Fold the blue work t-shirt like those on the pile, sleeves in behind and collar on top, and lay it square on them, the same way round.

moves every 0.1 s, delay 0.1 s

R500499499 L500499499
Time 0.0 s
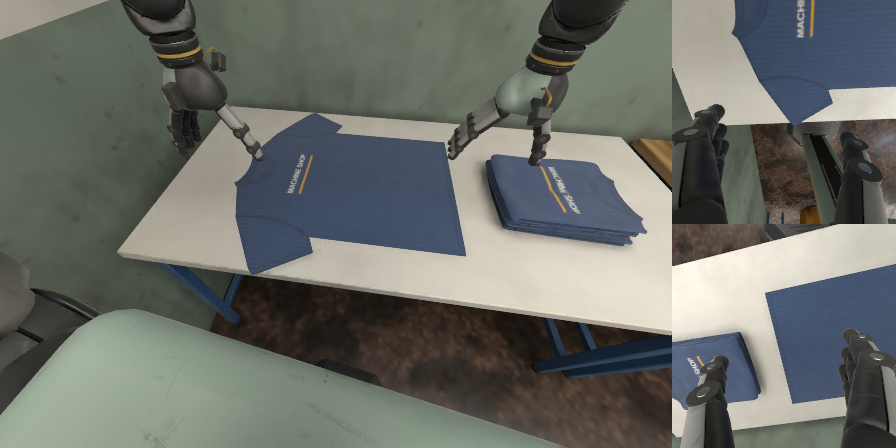C553 R572573350500600499404500527126t500425645i523574647m500574647r477574647e590493277 L440571351500600499596500474126t500576645i523426647m500426647r477426647e393488293 E515553

E490499
R501500498 E465495
R501500498 E432490
L501499498 E403486
E388485
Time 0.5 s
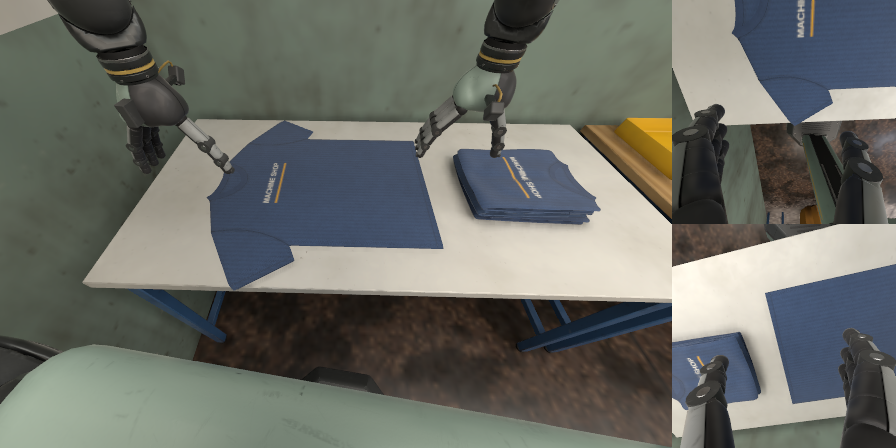C551 R543573364500600499400500504126t500425645i523574647m500574647r477574647e578493297 L415572335501600499600499497126t500576645i523426647m500426647r477426647e382489267 E502551

E393485
E416489
hold
hold
hold
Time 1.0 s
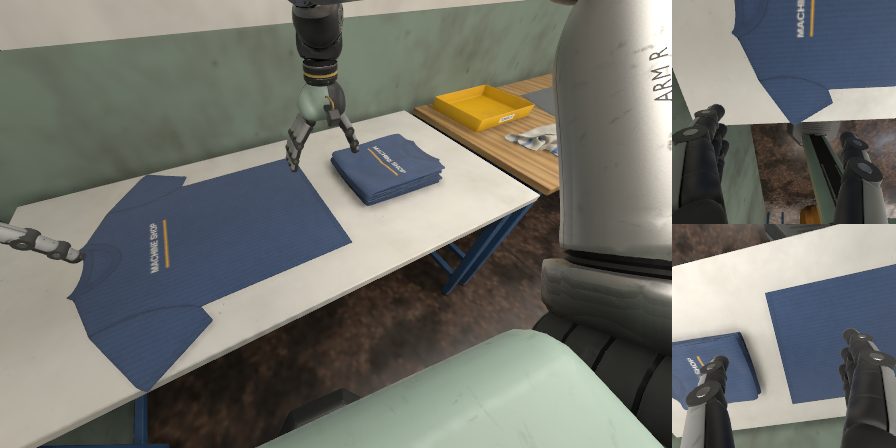C548 R487574371500600499407500464126t500425645i523574647m500574647r477574647e545494324 L381573293501600499593499537126t500576645i523426647m500426647r477426647e378490218 E479548

hold
hold
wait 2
B501500501
B508500503
B519499508
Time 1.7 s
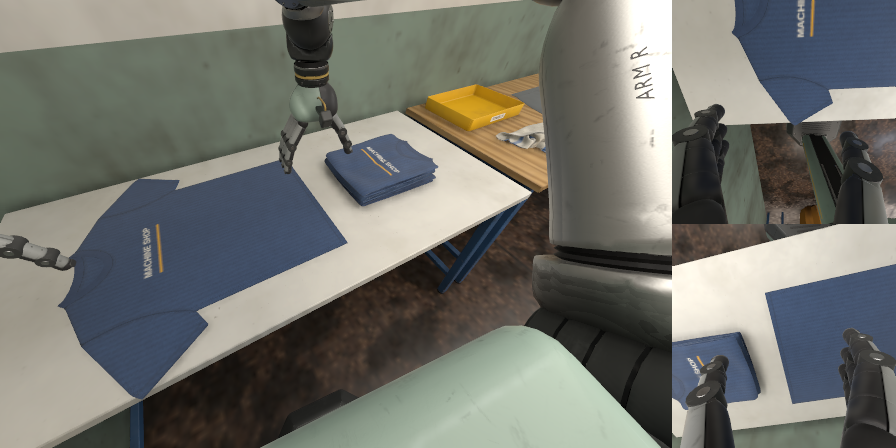C548 R485574371500600499407500463126t500425645i523574647m500574647r477574647e544494325 L380573292501600500593499538126t500576645i523426647m500426647r477426647e377490218 E478548

B531499513
B540499517
B546499519
B549498521
B549498521
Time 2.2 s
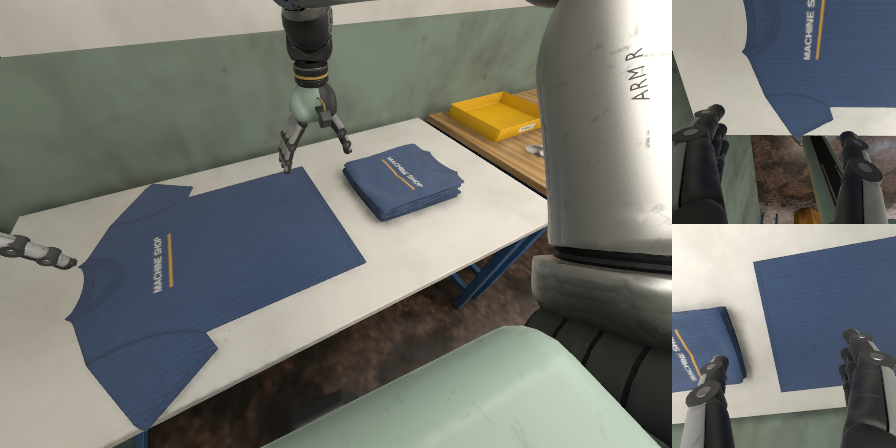C548 R485575371501600499407500463126t500425645i523574647m500574647r477574647e544494324 L380573292501600499593499538126t500576645i523426647m500426647r477426647e378490217 E478548

B545499520
B539499517
L501499498 B529499512
B518499508
B507500503
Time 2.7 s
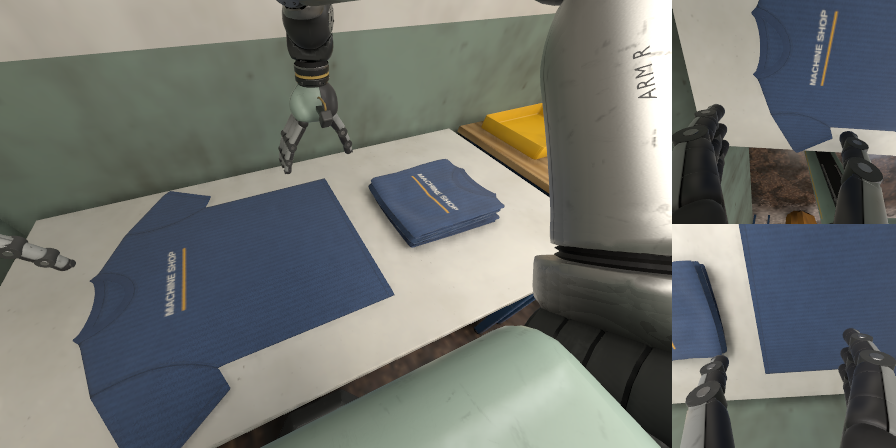C548 R486574370501600499407500463126t500425645i523574647m500574647r477574647e546494322 L381573291501600499593499538126t500576645i523426647m500426647r477426647e379490215 E478548

hold
hold
hold
hold
hold
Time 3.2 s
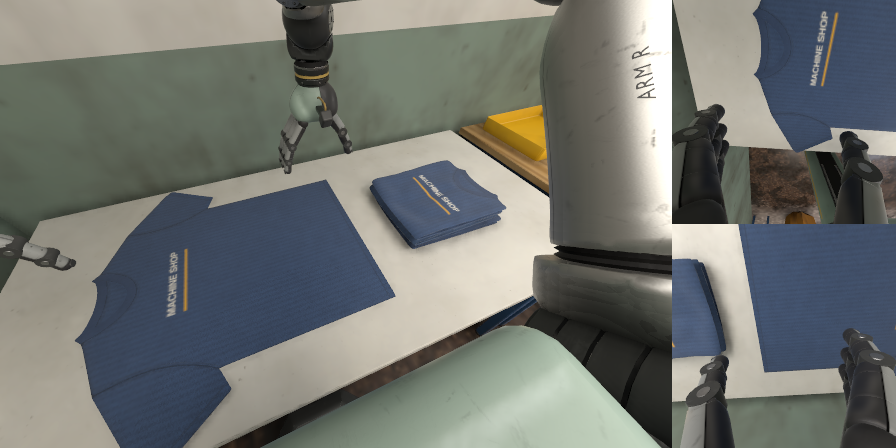C548 R486574371500600499407500463126t500425645i523574647m500574647r477574647e544494324 L380573292501600500593499538126t500576645i523426647m500426647r477426647e377490217 E478548

hold
hold
hold
E510503
E535513
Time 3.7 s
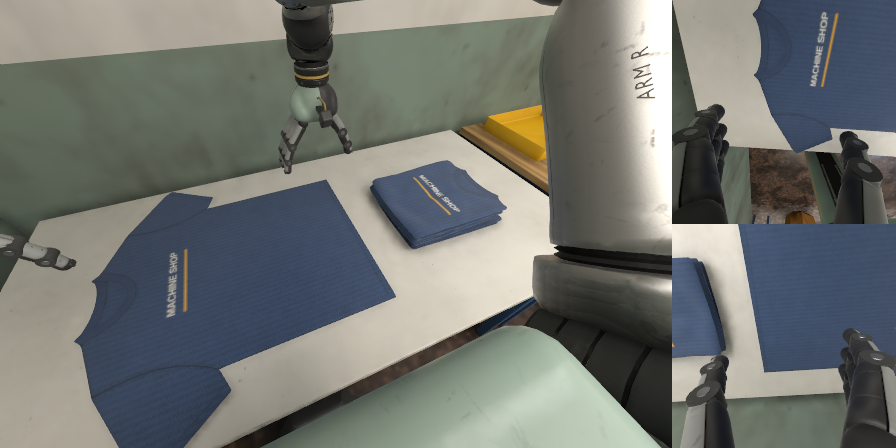C548 R487574371500600499407500464126t500425645i523574647m500574647r477574647e545494324 L381573293501600500593499537126t500576645i523426647m500426647r477426647e377490218 E479548

E567524
E590533
E592534
E571527
hold
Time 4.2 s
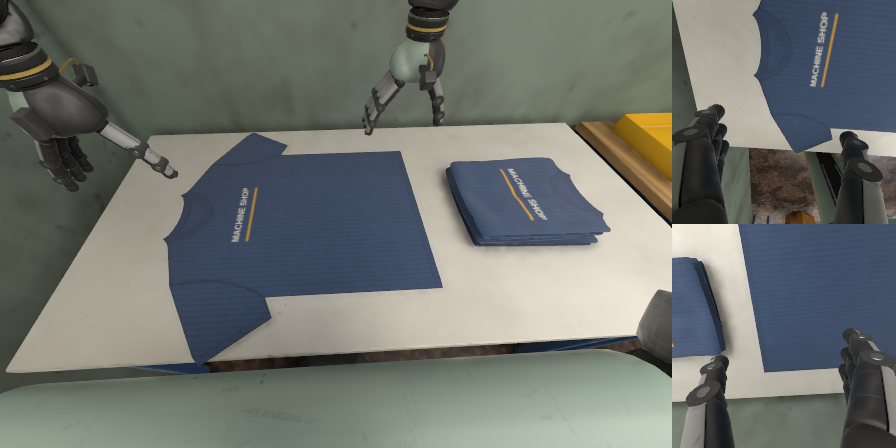C556 R537572367500600499400500499126t500425645i523574647m500574647r477574647e574492302 L410571332501600499600499501126t500576645i523426647m500426647r477426647e380488263 E499556

hold
hold
hold
hold
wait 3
L499499499500499500500
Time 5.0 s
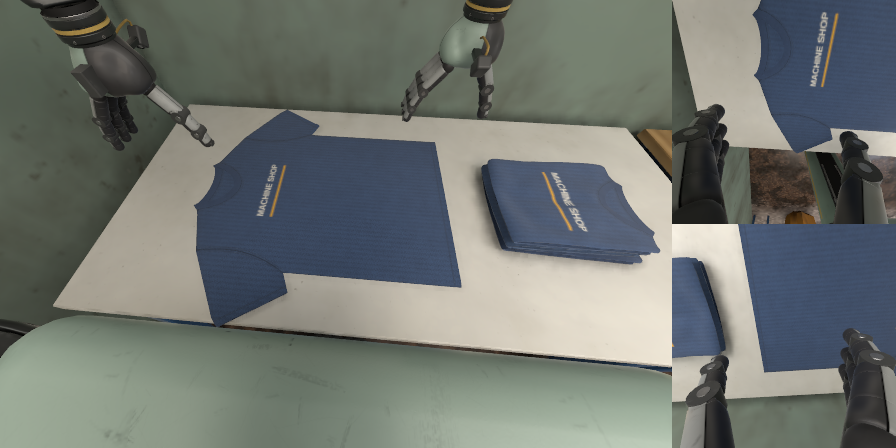C558 R549571363500600499400500509126t500425645i523574647m500574647r477574647e580491295 L420570340501600499600499492126t500576645i523426647m500426647r477426647e383487274 E505558

L497498499501498500500
L494496499501496499500
L491495499502495498500
L489494500502493498500e494501492
L486493499503492498500e494501490
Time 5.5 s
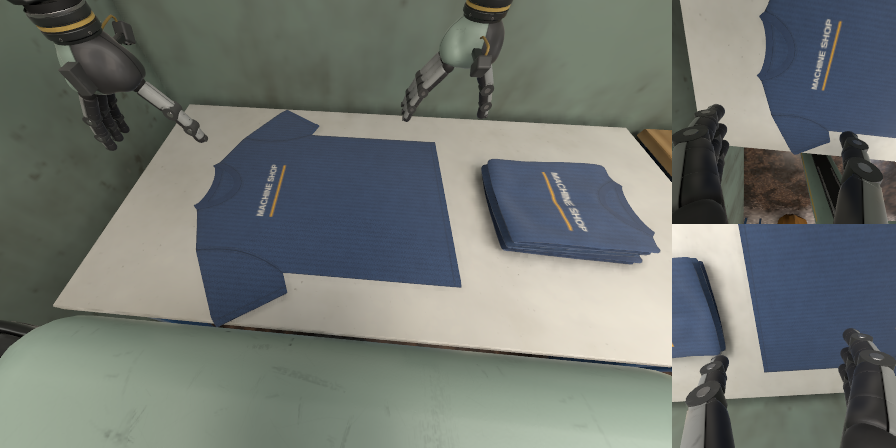C558 R549571363500600499400500509126t500425645i523574647m500574647r477574647e580491295 L416569340503600501600497498126t500576645i523426647m500426647r477426647e381488272 E505558

L484493499503491497500e492503488
L482493498503489496500e490505487
L481493498503488496500e488507486
L479493498504487495500e487508484
L478494497503486494500e486510483
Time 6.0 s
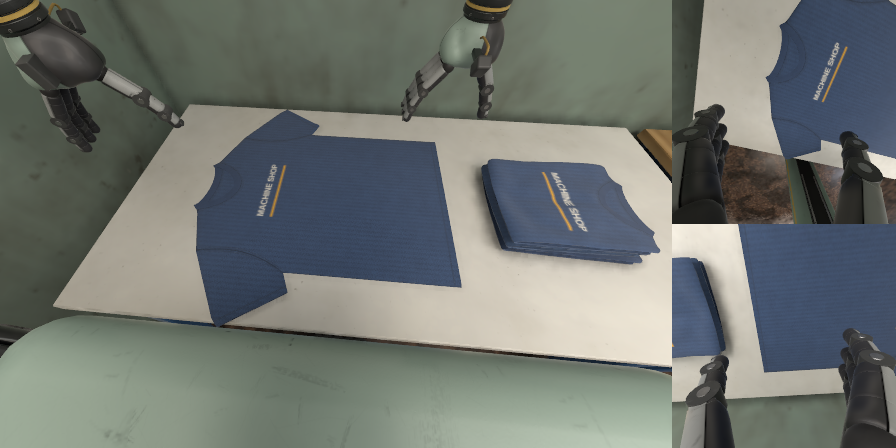C558 R549571363500600499400500509126t500425645i523574647m500574647r477574647e581491295 L406565341510599509597489521126t500576645i523426647m500426647r477426647e374491262 E505558

L477495496503485494500e485513483
R501500499 L477497496503484493500e484515482
L478499496503484492500e484517482
L479501495502484491500e484520483
L480503495502484489500e484523485
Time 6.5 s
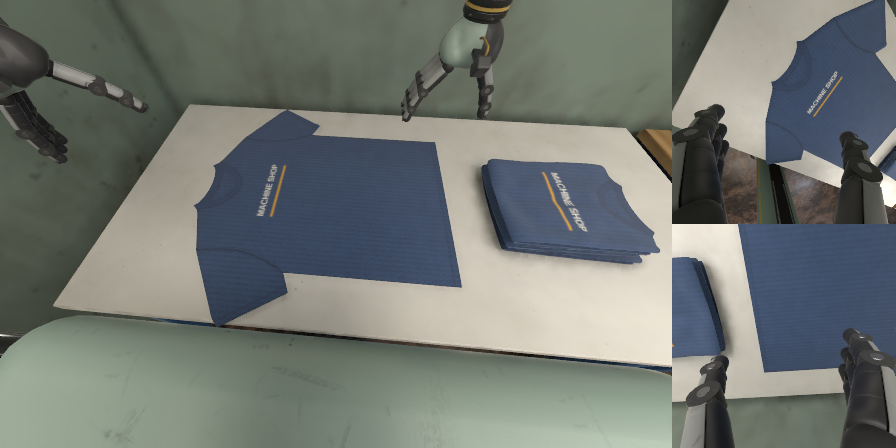C558 R549571364500600499400500509126t500425645i523574647m500574647r477574647e581491295 L395564339519597518586475544126t500576645i523426647m500426647r477426647e367498254 E505558

L482505497502484488500e484525486
L485507498501485488500e485527489
L489510499500485488500e486529492
L493512501499485487500e486531495
L497514502498487486500
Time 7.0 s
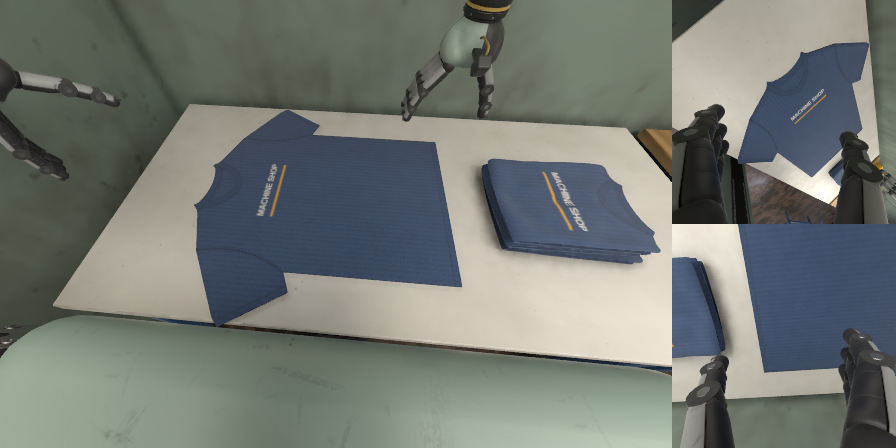C558 R549571364500600499400500509126t500425645i523574647m500574647r477574647e581491295 L386569339536589528559455568126t500576645i523426647m500426647r477426647e356517245 E505558

L502516504498488485500
L506517506497490486500e491535506
L511518508496491486500e493536512
L517520510494493487500e494535517
L522521512493495487500e496531521
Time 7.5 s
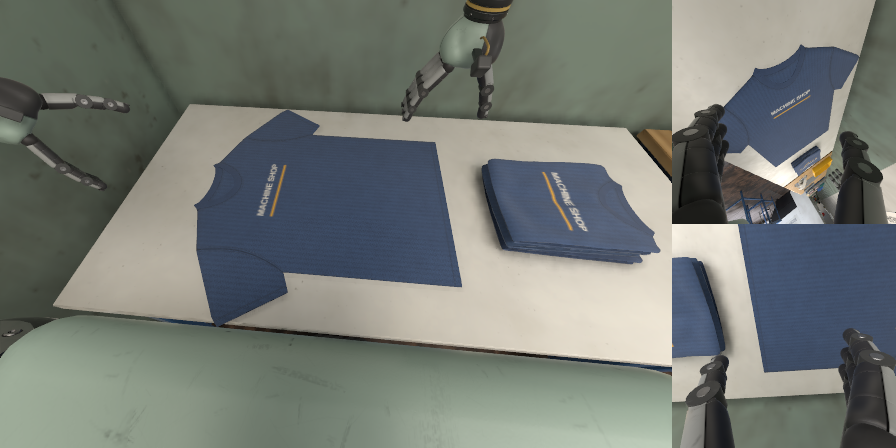C558 R549571364500600499400500509126t500425645i523574647m500574647r477574647e581491295 L390579344554579530532448580126t500576645i523426647m500426647r477426647e352535248 E505558

L527522512492496488500e498531526
L532521512491497490500
L535519512491499492500
L538518511490501493500e506520534
L539515511491502495500e508513535
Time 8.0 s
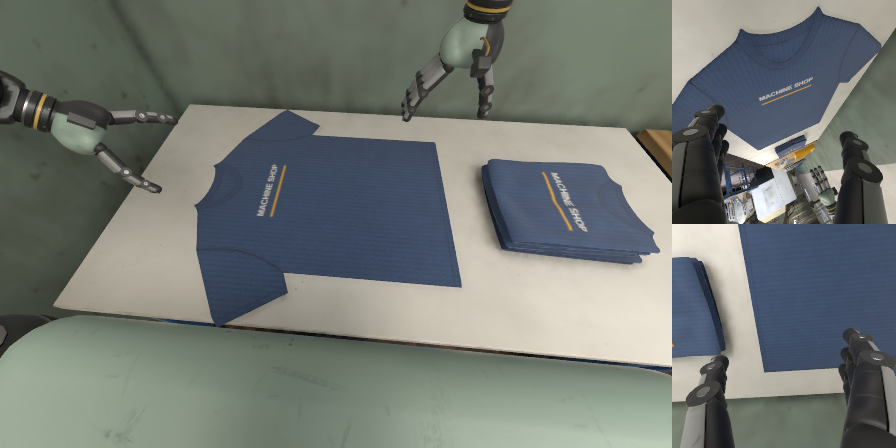C558 R549571364500600499400500509126t500425645i523574647m500574647r477574647e581491295 L408591351567572519520459589126t500576645i523426647m500426647r477426647e353549263 E505558

L540512512491502498500e511508538
L540511510491502500500e512504538
L537507508491502502500e514497536
L535505507492503504500e516493537
L531504506493503506500e518488534
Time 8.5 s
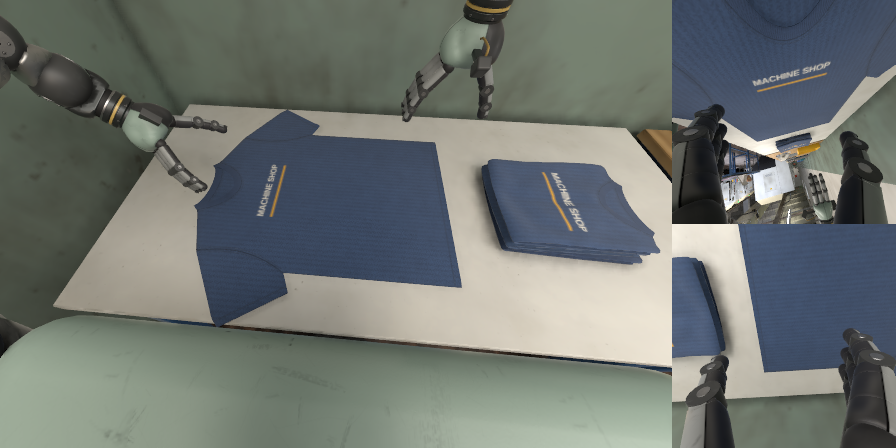C558 R549571363500600499400500509126t500425645i523574647m500574647r477574647e581491295 L426596356567574505523473593126t500576645i523426647m500426647r477426647e358550279 E505558

L527503506493502507500e518486533
L522501506494501509500e519482530
L519500505495500510500e521479527
L513498504496499511500e518475521
L508498504497499512500e520474520
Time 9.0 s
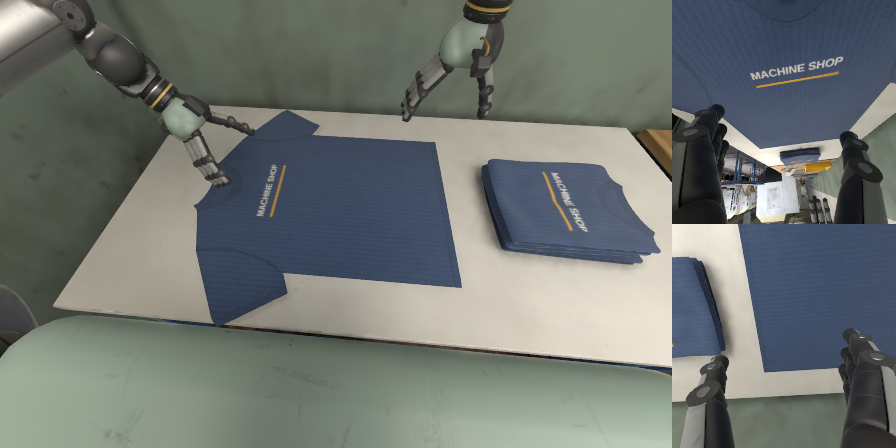C558 R549571363500600499400500509126t500425645i523574647m500574647r477574647e581491295 L438597359553584493529490595126t500576645i523426647m500426647r477426647e369539296 E505558

L503496505498499513500e520474518
L499496505498498513500e520473515
L496494505499496513500e519471511
L493492505500496514500e519472509
L490491505500496513500e519473507
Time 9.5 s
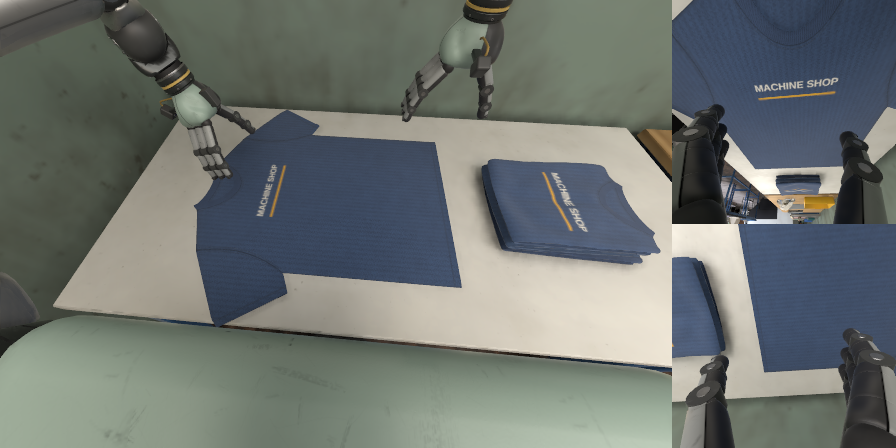C558 R549571363500600499400500509126t500425645i523574647m500574647r477574647e581491295 L437596363534594492526499597126t500576645i523426647m500426647r477426647e377527302 E505558

L488490505501495512500e518474505
L486489506502495512500e516476503
L486488505502495511500e515478502
L486488504501495509500e514481501
L487488503502496509500e513483500
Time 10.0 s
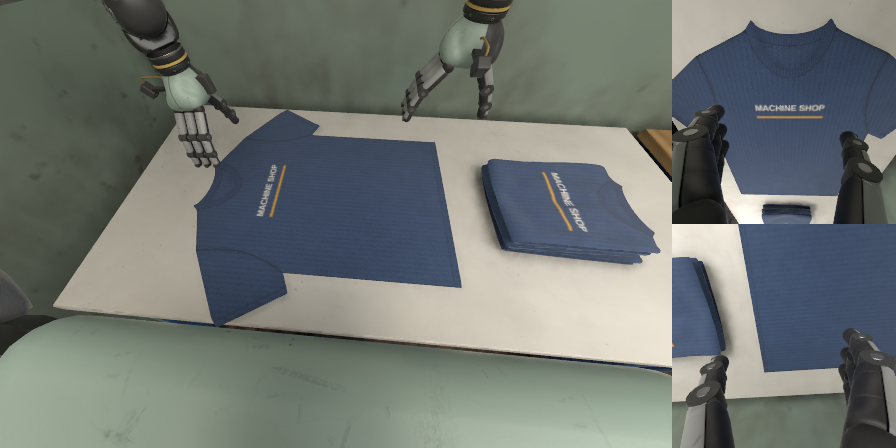C558 R549571363500600499400500509126t500425645i523574647m500574647r477574647e581491295 L429591366514599496517502599126t500576645i523426647m500426647r477426647e384514303 E505558

L488489503502496508500e512485500
L489489502502496507500e510487500
L491491501501497505500e509489500
L493493500501498504500
L495495500501498503500
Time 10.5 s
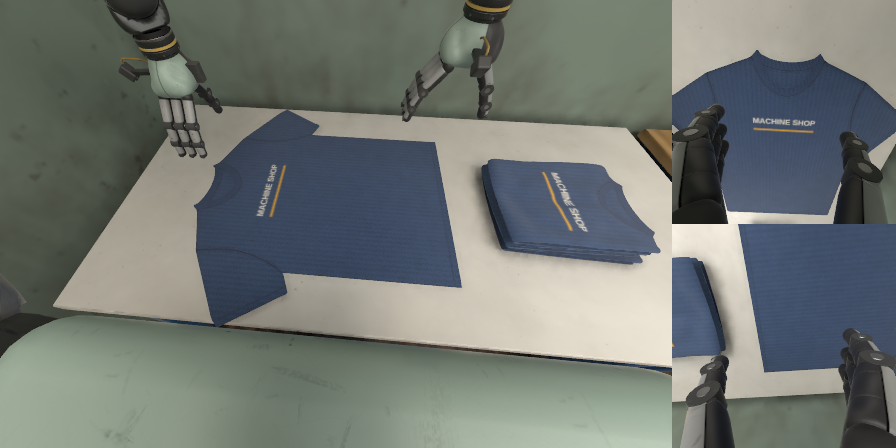C558 R549571363500600499400500509126t500425645i523574647m500574647r477574647e580491295 L422586368502600499510501600126t500576645i523426647m500426647r477426647e389505302 E505558

L498496500
hold
hold
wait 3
L501498497
hold
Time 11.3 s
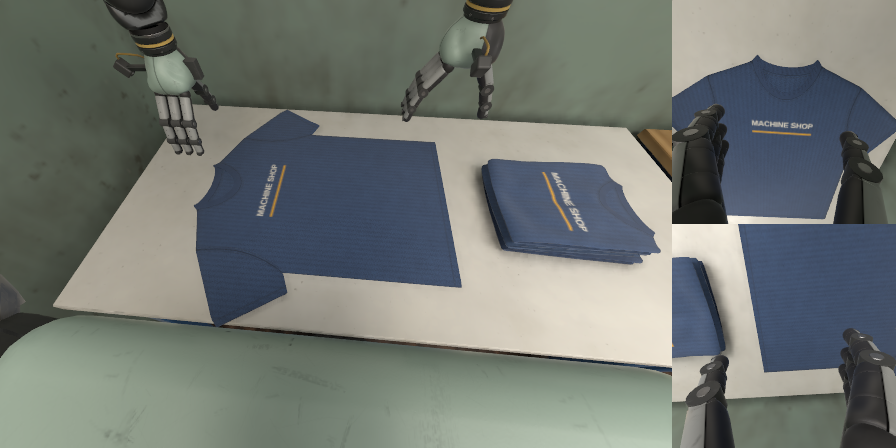C558 R549571363500600499400500509126t500425645i523574647m500574647r477574647e581491295 L421585368500600500508500600126t500576645i523426647m500426647r477426647e389504301 E505558

hold
hold
R502504501500496500500t500503500i500497500m500497500r500497500 L501503502t500496500i500504500m500504500r500504500e506498504
R504509503500492500500t500507500i500493500m500493500r500493500 L501507505t500493500i500507500m500507500r500507500e509498506
R505512505500490500500t500510500i500491500m500491500r500491500 L501508507t500490500i500510500m500510500r500510500
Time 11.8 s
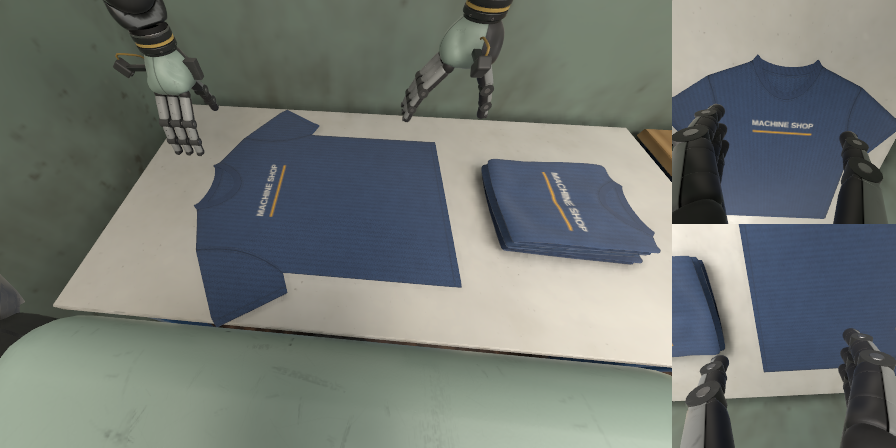C558 R549572364500600499400500506126t500425645i523573647m500573647r477573647e581492295 L421585368500600500508500600126t500575645i523427647m500427647r477427647e390504302 E505558

R505513506500489500500t500510500i500490500m500490500r500490500 L501510507t500490500i500510500m500510500r500510500
R505514506500488500500t500509499i500490499m500490499r500490499 L501510509t500491500i500510500m500510500r500510500
R506516507501486500500t500507500i500489500m500489500r500489500 L500512509t500492500i500510500m500510500r500510500
R507518507501485500500t500506500i500489500m500489500r500489500 L500513510t500494500i500511500m500511500r500511500
R508518508500484500500t500506500i500489500m500489500r500489500 L501513511t500494500i500511500m500511500r500511500
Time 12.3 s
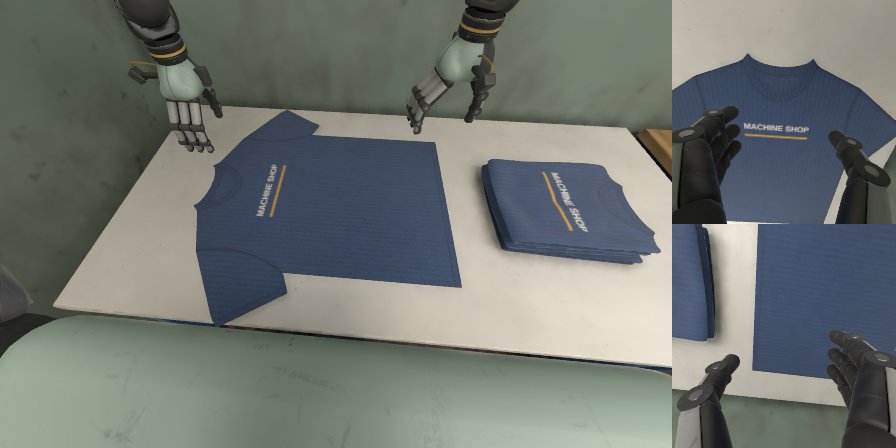C558 R552581368500600499402500482098t500440645i523555647m500555647r477555647e580496298 L421592374500600500508500600098t500560646i523444647m500444647r477444647e394507306 E505558

R508519509500484500500t500507500i500489500m500489500r500489500e500516512 L501513511t500493500i500511500m500511500r500511500
R507520509501484500500t500508499i500496500m500496500r500496500 L500515511t500492499i500504500m500504500r500504500
R508521509501483500500t500509499i500496500m500496500r500496500 L501515512t500492499i500504500m500504500r500504500
R508520509500482500500t500509500e500518512 L501516512t500491500
R508521509500482500500t500503500i500496500m500496500r500496500e501523514 L501516512t500499500i500503500m500503500r500503500
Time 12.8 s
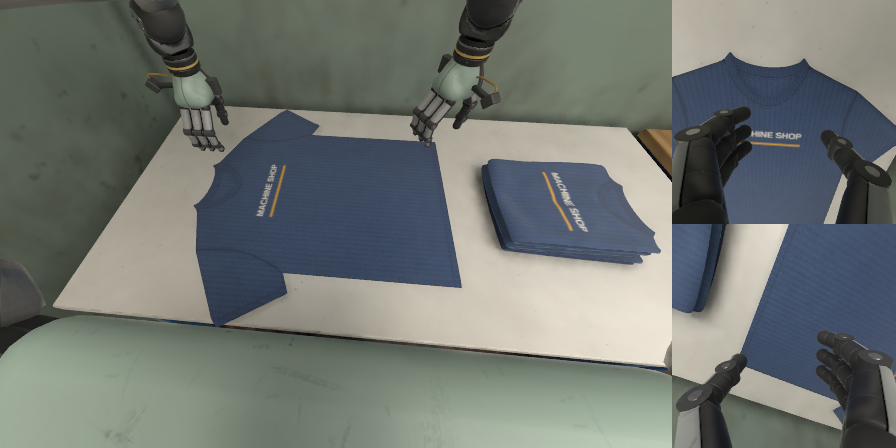C558 R556592373500600499412500452077t500449645i523545647m500545647r477545647e581503304 L421600381500600500508500600078t500551645i523455647m500455647r477455647e398512312 E505558

R508522510500482500500t500499500i500499500m500499500r500499500e500523513 L500516513t500491500i500508499m500508499r500508499
R508522510501482500500t500501500e498521512 L501515513t500499500i500501500m500501500r500501500
R508522510501481500500i500499500m500499500r500499500e498521511 L501516513t500497500
R508521509500482500500t500512500i500494500m500494500r500494500e497522511 L500516512
R508521510500482500500t500501500i500501500m500501500r500501500e494522512 L500516512
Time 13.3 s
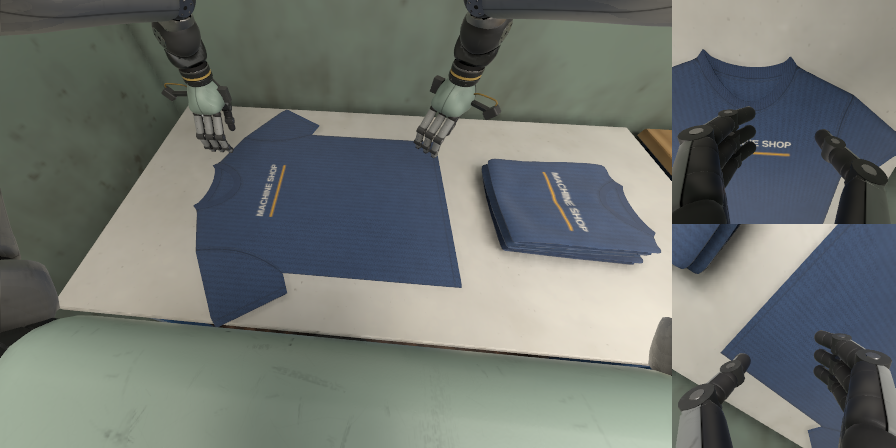C558 R560604379500600500434500425072t500452645i523542647m500542647r477542647e581514309 L421609389500600500509500600070t500546645i523458647m500458647r477458647e404518318 E505558

R507521509501482500500t500502500i500501500m500501500r500501500e495521511 L501515512
R507520509501483500500i500503500m500503500r500503500e495522510 L500515512
R508519508501484500500e493522510 L501514512e516521513
R507518508500485500500e492521509 L500513510e515524512
R506517508500485500500e489520509 L501513509
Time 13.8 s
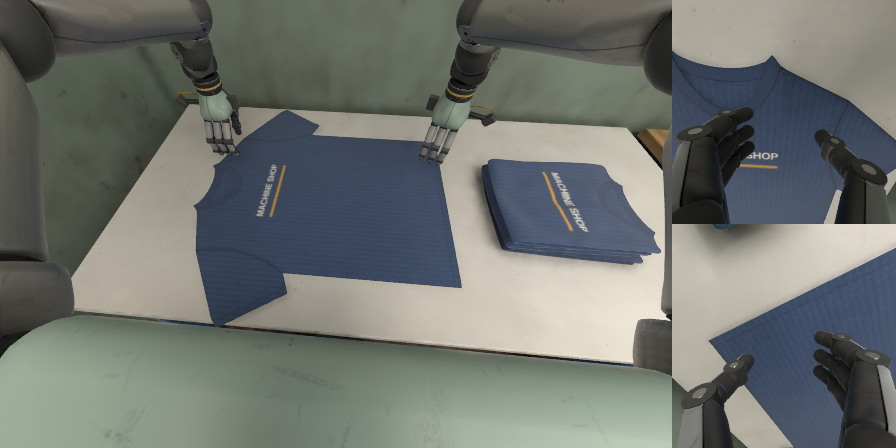C558 R564615384500600500459500409069t500456645i523542647m500542647r477542647e580522313 L421617395500600500509500600070t500545645i523458647m500458647r477458647e409525322 E505558

R505516507501486500500e490518508 L500512509
R505515506501487500500e491518507 L500511508
R506514505500488500500 L501510507
R505512504500490500500 L501509506
R504509503501491500500 L500508505
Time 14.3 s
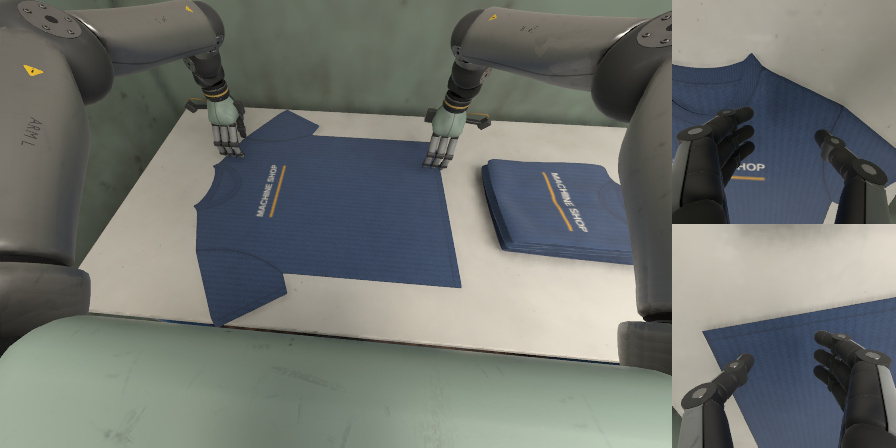C558 R567625389500600499485499401069t500456645i523543647m500543647r477543647e575532316 L421625401500600500509500600070t500545645i523458647m500458647r477458647e418535327 E505558

R502505501 L500503502
hold
hold
hold
hold
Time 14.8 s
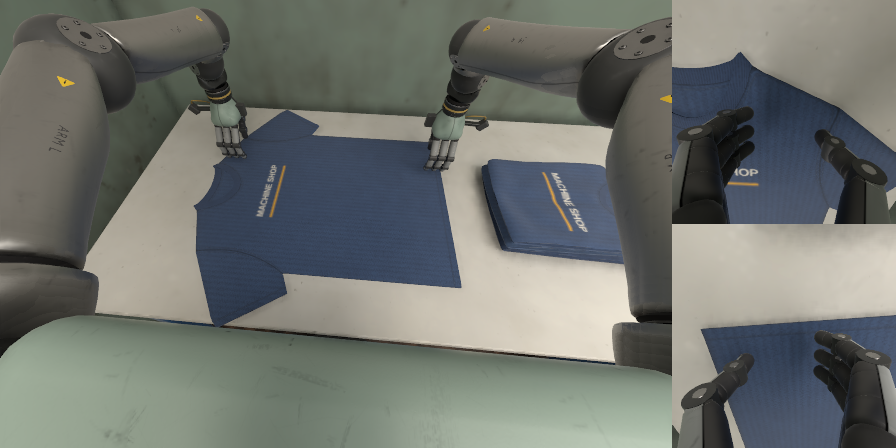C558 R568627390500600500492500400069t500456645i523543647m500543647r477543647e575533317 L421627403500600500509500600070t500545645i523458647m500458647r477458647e420536328 E505558

hold
R500500497
L500499497
R501499497
L500499497
hold
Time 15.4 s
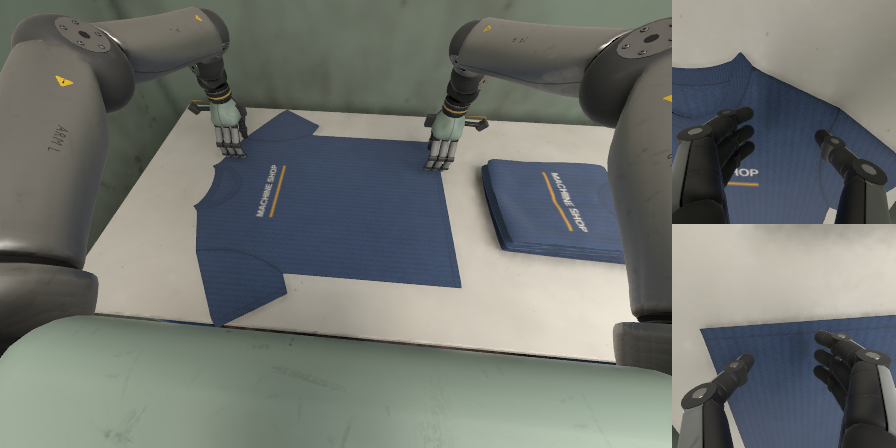C558 R568627390500600500491500400069t500456645i523543647m500543647r477543647e576533316 L421627403500600500509500600070t500545645i523458647m500458647r477458647e419536327 E505558

R500499498
R500500498e494509503 L500500497
R500503498e495511503 L500503497
R501506498e495512503 L500505498
R500507498e494512503 L500507498
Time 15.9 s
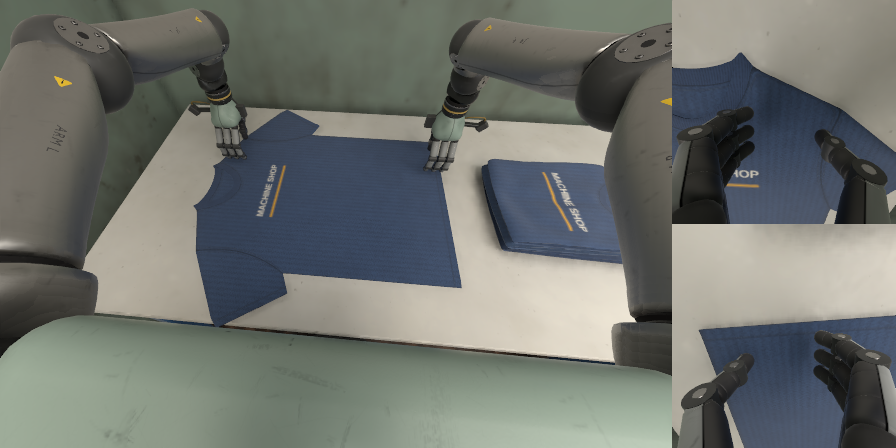C558 R568628390500600500491500400069t500456645i523543647m500543647r477543647e576535317 L421628403500600500509500600070t500545645i523458647m500458647r477458647e419537328 E505558

R500507498e494512503 L501507498
R500508498e494510503 L500508497e508516502
R500508497 L500507497e508515502
R500506497 L500507497
R501503498
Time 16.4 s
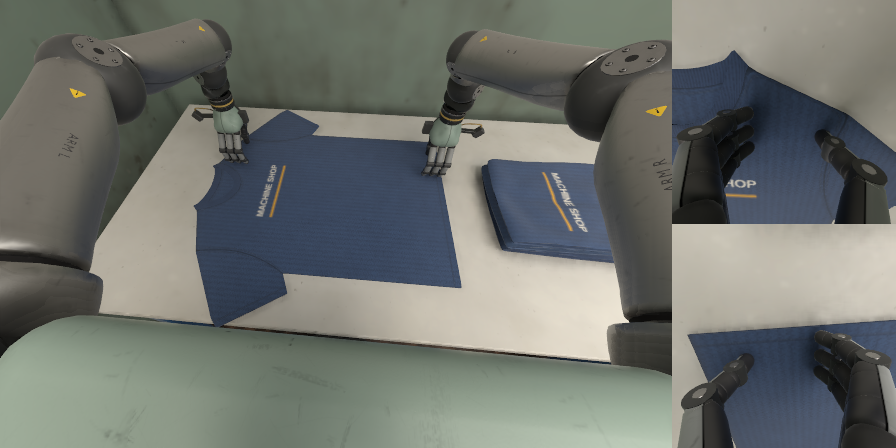C558 R568632390500600500491500400069t500456645i523543647m500543647r477543647e576538317 L421632403500600500509500600070t500545645i523458647m500458647r477458647e420541328 E505558

L501501497
hold
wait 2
R500501498 L500500498
R500502498 L500501498
R500502498
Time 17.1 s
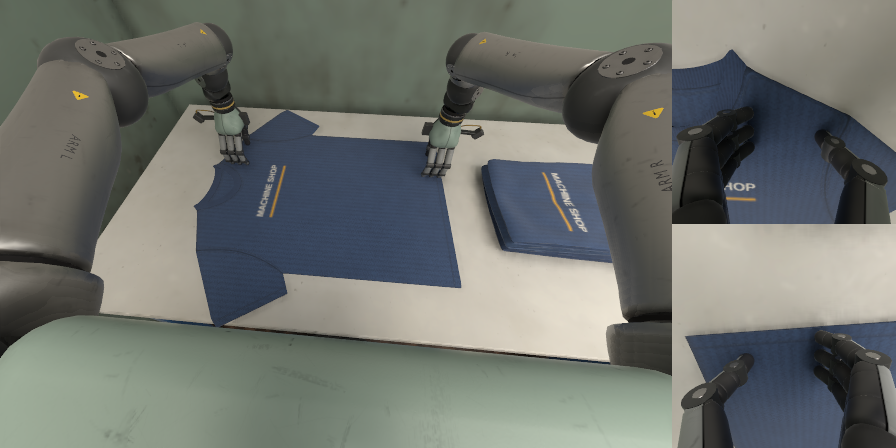C558 R568633390500600500491500400069t500456645i523543647m500543647r477543647e576539317 L421633403500600500509500600070t500545645i523457647m500457647r477457647e420542328 E505558

hold
hold
hold
R500498498i500501500 L500497497
R500495498 L500494498
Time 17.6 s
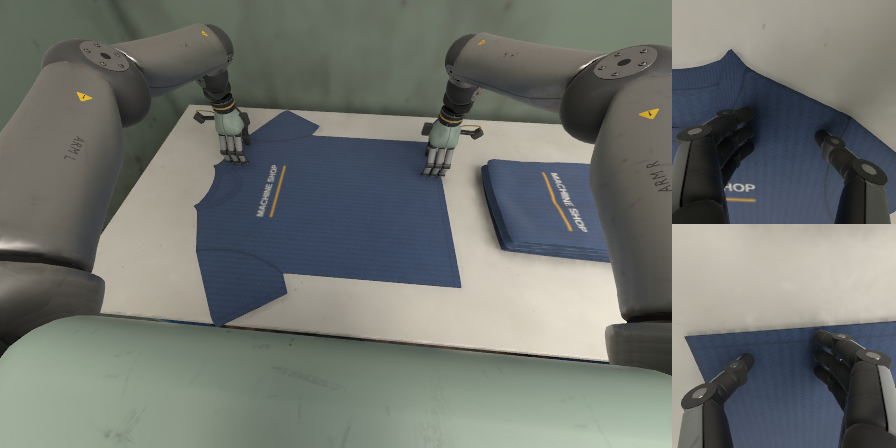C558 R568633390500600500491500400069t500456645i523543647m500543647r477543647e575539318 L421633403500600500509500600070t500545645i523457647m500457647r477457647e420542328 E505558

R500496500 L497495502500499500500
R501498502 L496497506
R501501501 L498501505
R500504499 L500503501
R500504497 L500503497
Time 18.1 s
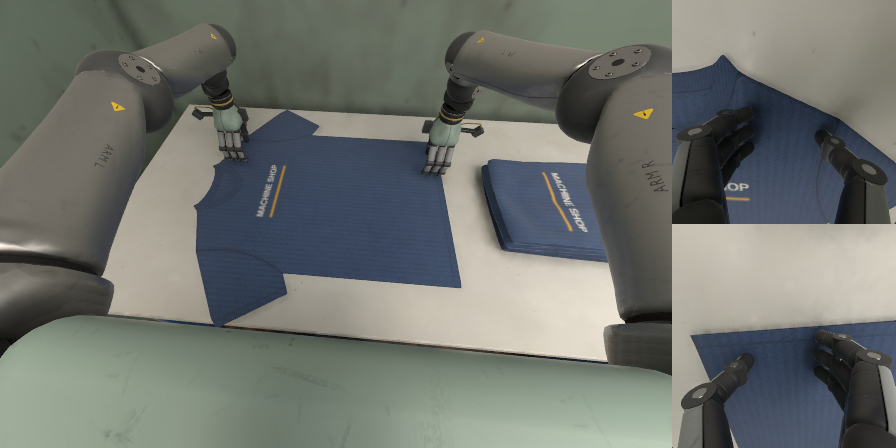C558 R568633391500600500491500400069t500456645i523543647m500543647r477543647e574539318 L420633405500600500508500600070t500545645i523457647m500457647r477457647e426545329 E505558

Ri500499500 L500502496
R500502498
hold
hold
R500502497t500501500i500498500m500498500r500498500 L500501496t500499500i500501500m500501500r500501500
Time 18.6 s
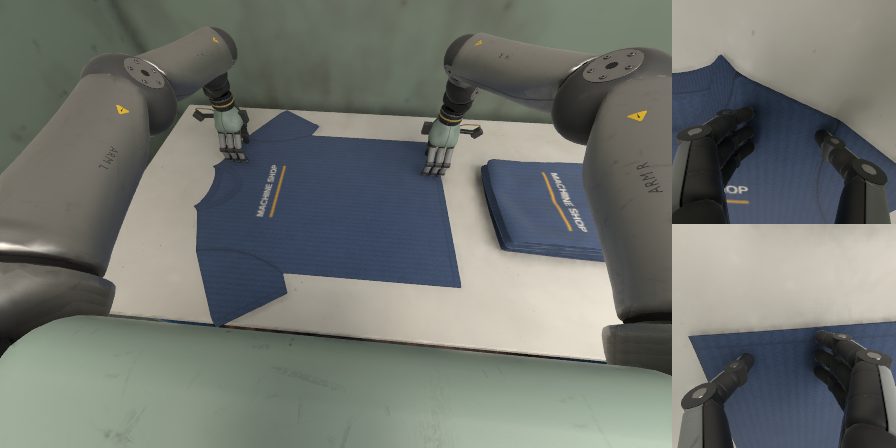C558 R568633391500600500491500400069t500456645i523543647m500543647r477543647e574540318 L420634406500600500508500600070t500545645i523457647m500457647r477457647e427546330 E505558

R500501496t500505500i500495500m500495500r500495500 L500500495t500495500i500505500m500505500r500505500
R500501495t500508500i500492500m500492500r500492500 L500500494t500492500i500508500m500508500r500508500
R500501495t500511500i500489500m500490500r500490500 L500500494t500489500i500511500m500511500r500511500
R500501496t500512500i500488500m500488500r500488500 L500500494t500488500i500512500m500512500r500512500
R500501496t500501499i500499500m500499500r500499500 L500500495t500488500i500506500m500506500r500506500
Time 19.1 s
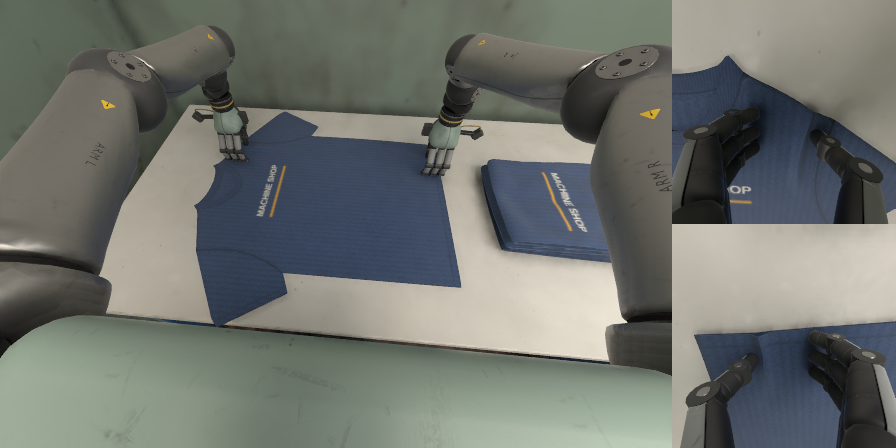C558 R568633390500600500491500400054t500463645i523535646m500534647r477535647e576539318 L420634404500600500508500600055t500538645i523466647m500466647r477466647e424545329 E505558

R500501496t500511497i500495499m500494499r500494499 L500500495t500495500i500505500m500505500r500505500
R500502496t500521494i500489498m500489498r500489498 L500500495t500494500i500504500m500504500r500504500
R500501495t500527491i500486497m500485497r500485497 L499500494t500490497i500506499m500506499r500506499
R500500495t500522492i500487497m500487497r500487497 L499500494t500481494i500510498m500510498r500510498
R500500496t500513496i500490498m500490498r500490498 L500500495500501500500t500479492i500512497m500512497r500512497
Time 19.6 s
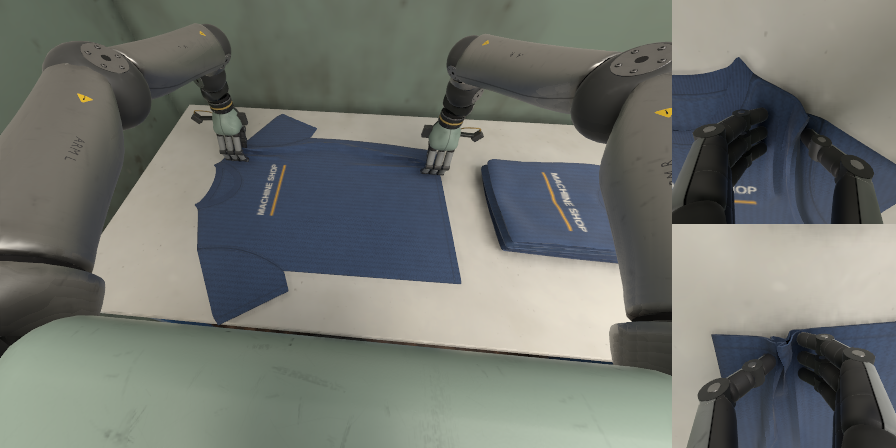C558 R568634388500600500491500400013t500488638i523520644m500519644r477519644e579538317 L419634402500600500508500600030t500523644i523476646m500476646r477476646e419542328 E505558

R500499496t500502502i500495501m500496501r500496501 L500500495t500488497i500508499m500508499r500508499
R500499496t500495505i500499502m500499502r500499502 L500499495t500497500
R500499495t500494505 L500499495t500503503i500501501m500501501r500501501
Rt500495503 L500499496t500504503i500500501m500500501
Rt500496502i500501501m500500501 Lt500504503
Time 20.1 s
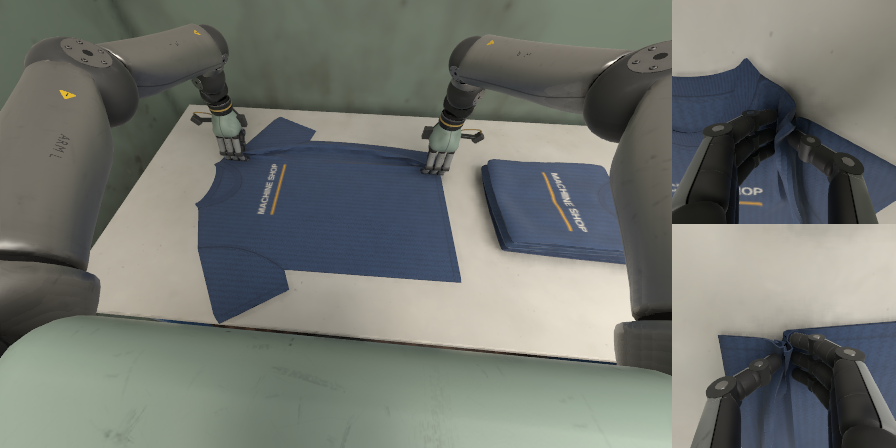C558 R568634387500600500491500400010t500488642i523516645m500516645r477515645e581537316 L419634401500600500509500600013t500514642i523484645m500483645r477483645e417541328 E505558

Rt500496502r500501501 Lt500503502
Rt500496502i500501501m500501501 Lr500499501
Lt500502501
Li500499501
Rt500498501i500501501
hold
Lt500501500
hold
Rt500505499i500498500m500498500r500498500 L500500497t500495498i500503499m500503500r500503499
R500501497t500513495i500493498m500493498r500493498 L500500496t500486495i500507498m500507498r500507498
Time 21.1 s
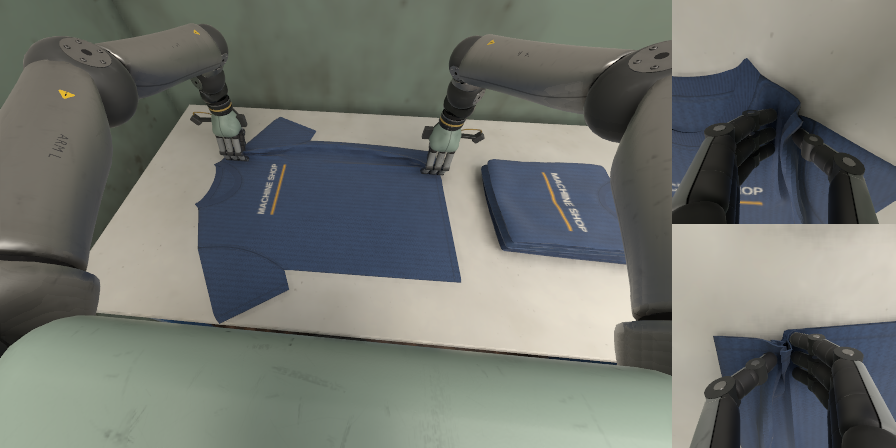C558 R568633387500600500491500400014t500483644i523516646m500515646r477516646e581537316 L419634401500600500509500600016t500518644i523484646m500484646r477484646e417541328 E505558

R500501496t500521490i500489496m500489496r500489496 Lt500479490i500511496m500511496r500511496
Rt500520490i500489496m500488496r500488496 L500499496t500480490i500511496m500511496r500511496
R501500497i500491497 L500499496t500485493i500509497m500510497r500509497
Rm500489496 L500499496
R500500496t500515492i500494498m500488496r500495498 L500499496m500512496
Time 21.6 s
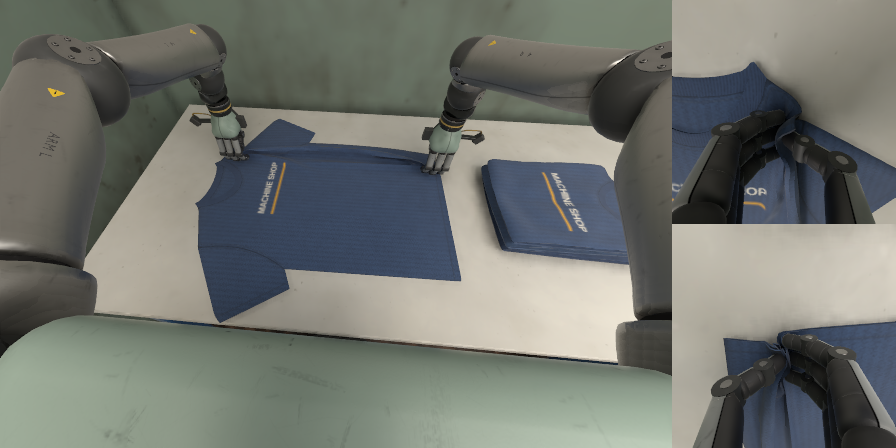C558 R568634386500600500491500400002t500493641i523507643m500512645r477506643e582537315 L419634400500600500509500600002t500506640i523493643m500486645r477493643e415540327 E505558

R500500496 L500499496t500487493i500506498m500513496r500506499
hold
Ri500494498 Lt500486493i500506498r500506498
Rr500495499 Li500506498m500514495
Rm500487496
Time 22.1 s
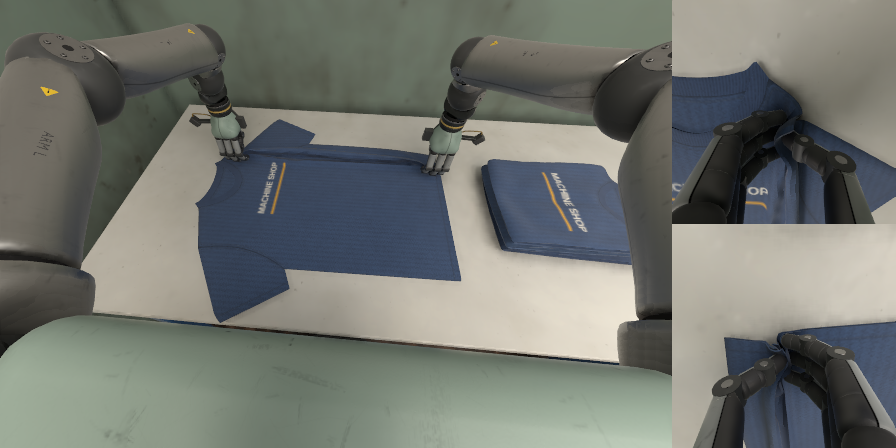C558 R567634385500600500491500400001t500494641i523506644m500512646r477504644e583536315 L419634399500600500509500600002t500506641i523494644m500486646r477494644e414540327 E505558

Li500507498r500506498
Rt500515492 Lt500485492
Ri500494498m500487495 Li500507497
R500500498r500495498 Li500507497m500515495r500507497
R500496497t500516492m500486495 L500495497
R500490496i500493497 L500489495
R500484494 L500484493t500484492i500507497m500516494
R500481493t500516491r500495498 L499481492i500507497
